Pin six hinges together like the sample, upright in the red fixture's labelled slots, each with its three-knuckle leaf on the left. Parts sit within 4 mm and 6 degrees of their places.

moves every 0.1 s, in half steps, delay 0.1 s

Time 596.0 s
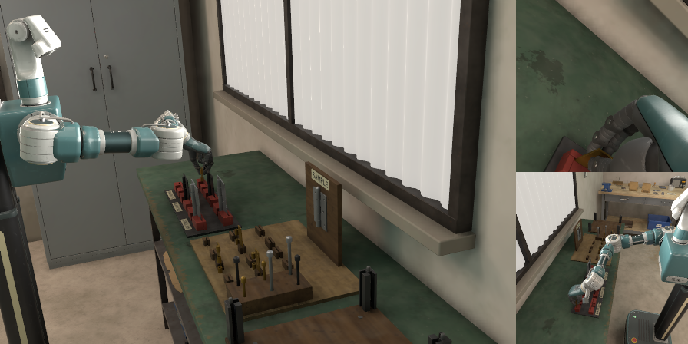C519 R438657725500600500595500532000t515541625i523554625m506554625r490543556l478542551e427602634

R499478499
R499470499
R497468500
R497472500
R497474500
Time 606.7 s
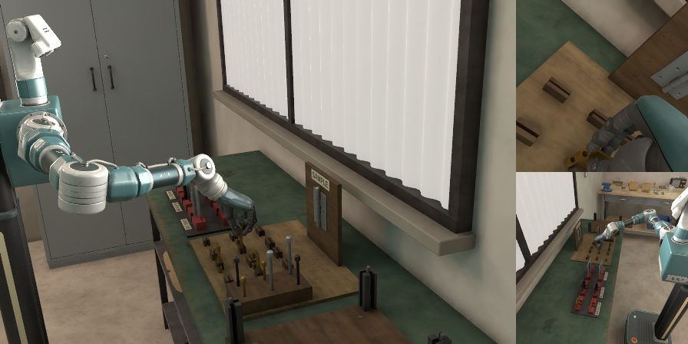C519 R479656593500600500595500533000t515539625i524554626m507555626r490541566l478539559e403593522

Rt501511496i498494498m499497498r500500498l501500498
Rt501517493i498493497m499495496r500500497
Ri498492497l501500497
R499496501t501516494i498491497m499493497r500500497
R499480501r500500497l501500498
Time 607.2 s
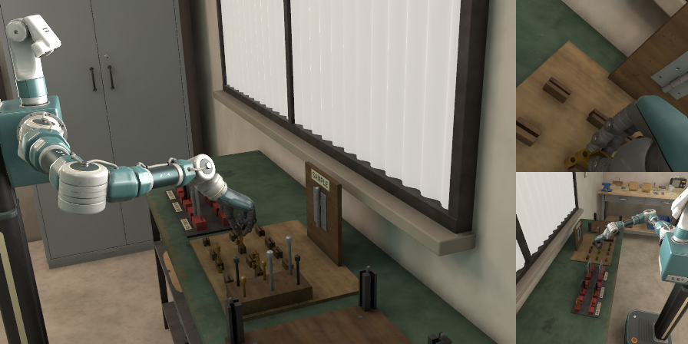C519 R479656593500600500595500533000t515541625i524553626m506554625r490540563l479539557e403593522

R499460501l500500498
R497454500t502516494r500500497l500500498
R496462502
R496478502r500501497l500501498
R499490501
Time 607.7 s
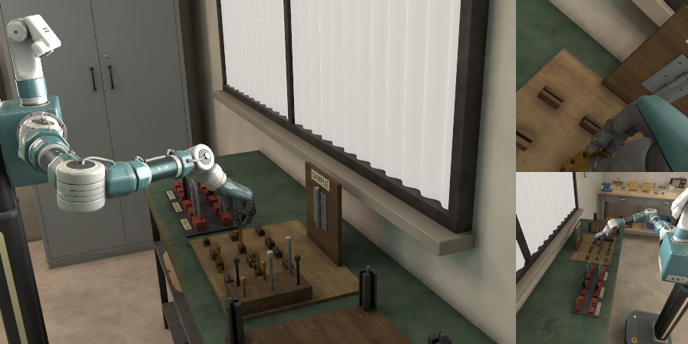C519 R479649593500600500595500533000t515541625i524553626m506554625r490540559l479540554e402592521

hold
Rr500501498l500501498
R496496504
R493480516e506492503
R488462533r500501499e513486507
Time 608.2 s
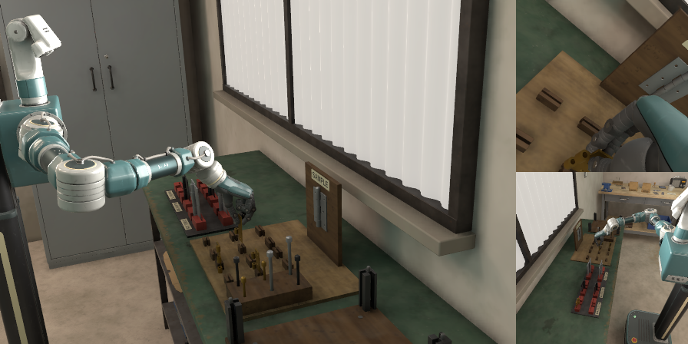C519 R479648593500600500595500532000t515541625i524553626m506554625r490542556l478541551e403591522

R481448559e526492519
R472446580e538498527
R468446593e550496541
R468446596
R468446596501502499500
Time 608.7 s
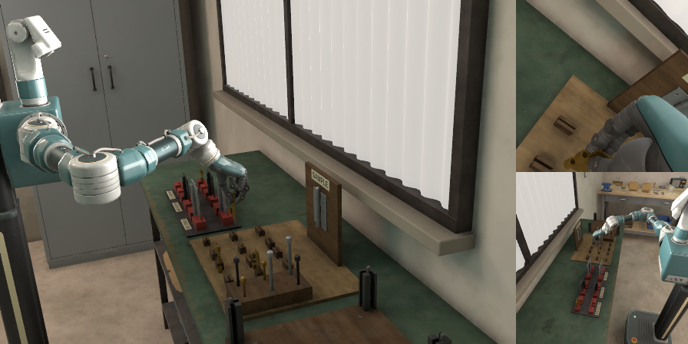C519 R473635611500600500595500533000t515541625i524553626m506554625r490542556l478541551e413589530

R467448597
R467452597501502499500
R467456600
R465472602501502499500e555484582
R464484606i497491496e550484587
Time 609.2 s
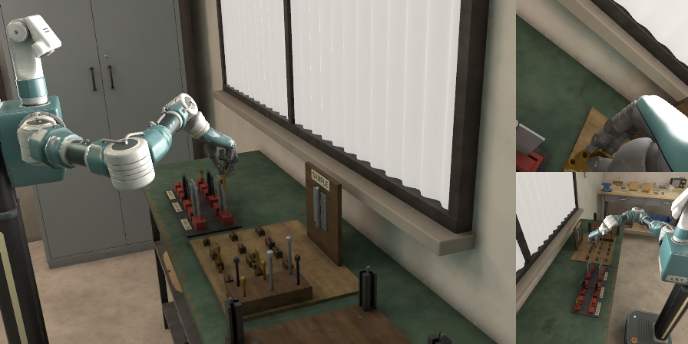C519 R466623636501600501595499531000t515541625i524553626m506554625r490542556l478541551e428586548

R463496607e547492596
R466498607500502497500e542498602
R464500606e535498601
R464500603501502499500e526494601
R467500595501502499500
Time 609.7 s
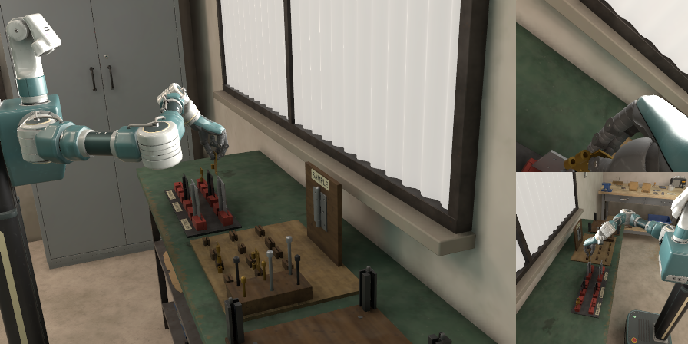C519 R457622663502600501595497530000t515541625i523553626m505554625r490542556l478541551e438584575

R471504587
R471510590503500497500
R468518599
R466522605501502499500e495504605
R463522605
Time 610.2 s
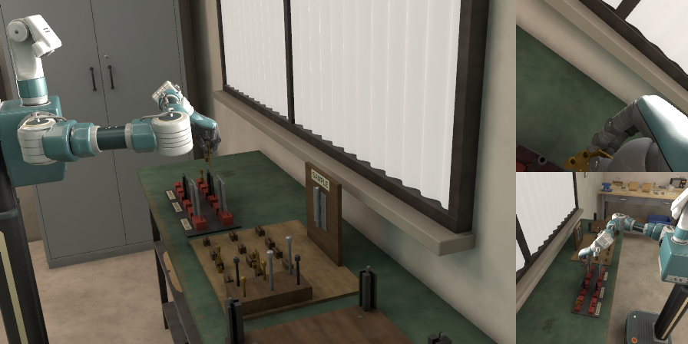C519 R450624685503600503596496529000t515541625i523553626m505554625r490542556l478541551e440585594

R464520600
R469524592501500499500
R476534570
R483544547
R491558522501500499500e492524520
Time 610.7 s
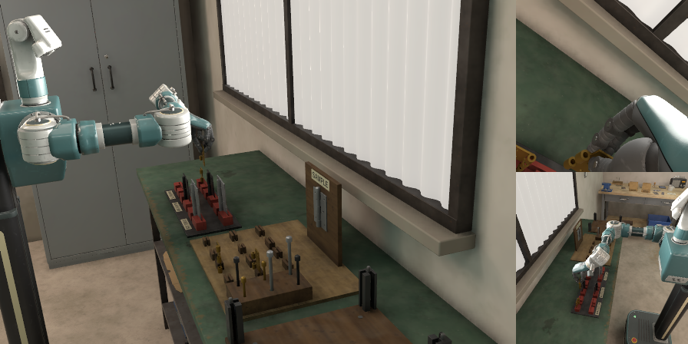C519 R443631709503600502596496528000t515541625i523553626m505554625r490542556l478541551e436588619

R497568506
R497558500
R497542500
R497524500
R499514499
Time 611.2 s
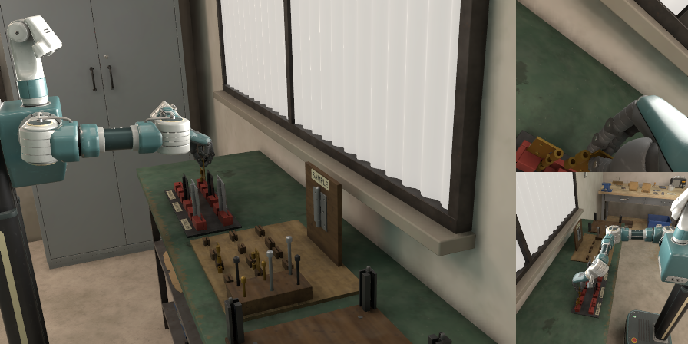C519 R442646712504600503596495528000t515541625i523553626m505554625r490542556l478541551e434596621

R500508500
hold
R497502500
R497502500
hold
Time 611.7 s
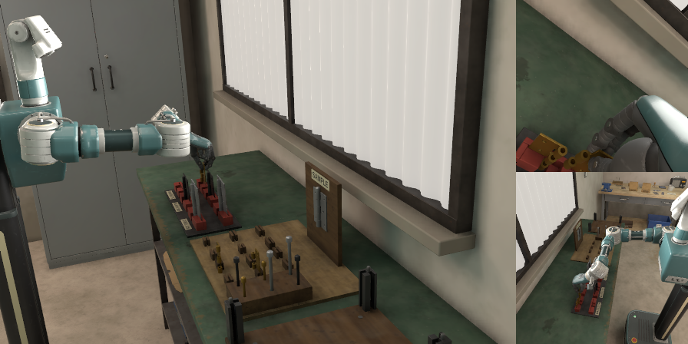C519 R442648712504600503596495528000t515541625i523553626m505554625r490542556l478541551e434597621

hold
R497498500
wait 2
R496500504499502499500
R496502510
R495504512499500499500
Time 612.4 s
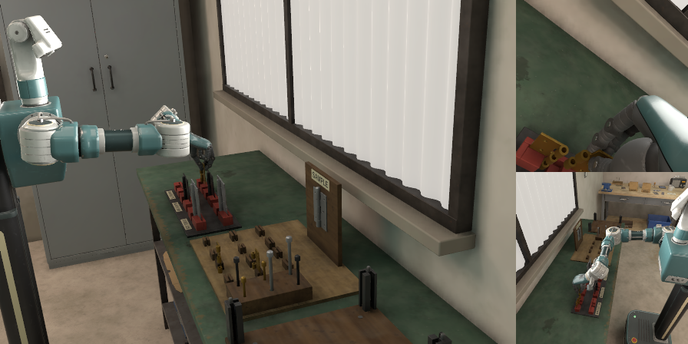C519 R441649712504600502596495527000t515541625i523553626m505554625r490542556l478541551e434597623

R499506507499500499500
R500508503
R501510501
R499510501
R497510500
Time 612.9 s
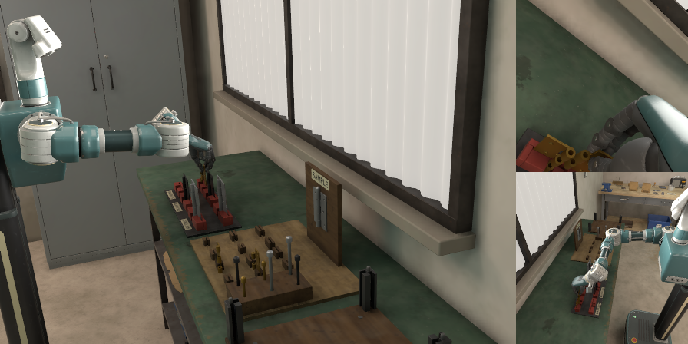C519 R442651713505600502596495527000t515541625i523553626m505554625r490542556l478541551e433598624

R497510500
R499512499t502516494m500493496
R497512500
R497512500
R497510500
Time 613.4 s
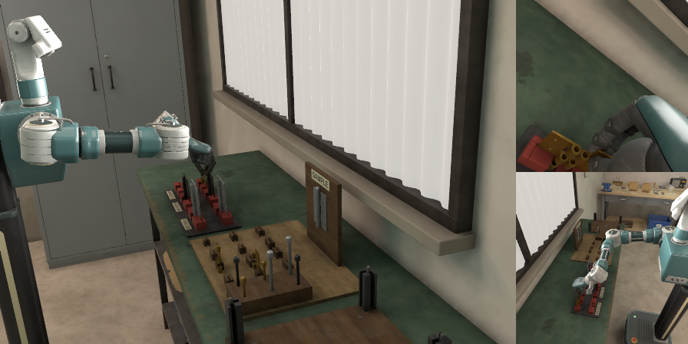C519 R442654714505600502596495527000t515541625i523553626m506554625r490542556l478541551e433600624

R499510499
R499510499
R499512499
R497512500e499500501
R497508500
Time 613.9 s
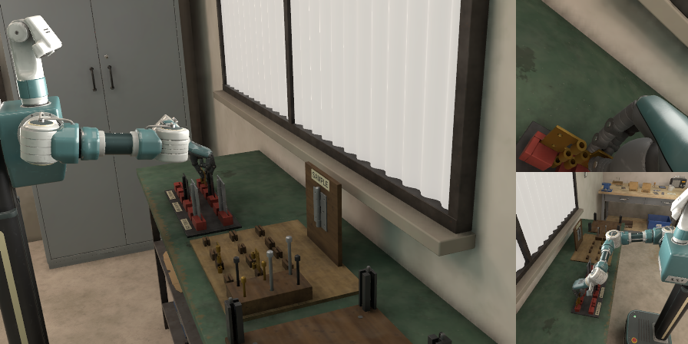C519 R442657713505600502596495527000t515541625i523553626m506554625r490542556l478541551e432601624

R497498500
hold
hold
hold
hold
hold
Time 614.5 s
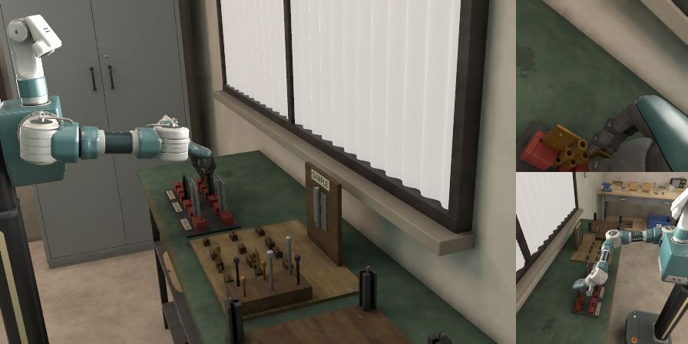C519 R442657713505600502596495527000t515541625i523553626m506554625r490542556l478541551e432601624

hold
R499498501
R499496501503498503500
R497496506
R496498507
R492500512
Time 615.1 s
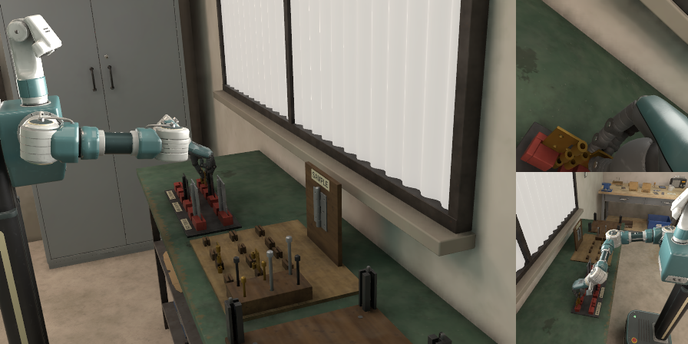C519 R442657714504600503596496528000t515541625i523553626m506554625r490542556l478541551e433601623

R492500512501500499500
R495500512
R495500509
hold
hold
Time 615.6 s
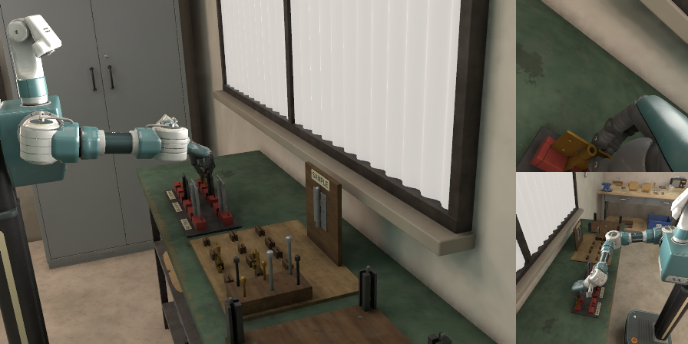C519 R441657717504600504596495528000t514541625i523553626m506554625r490542556l478541551e431601626

hold
hold
hold
R499498499
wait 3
Rt501509497i499495498m500496498
R497500500t500501500i500499500m500499500
Rt500499500i500501500m500501500
Rt500499500i500502500m500502500
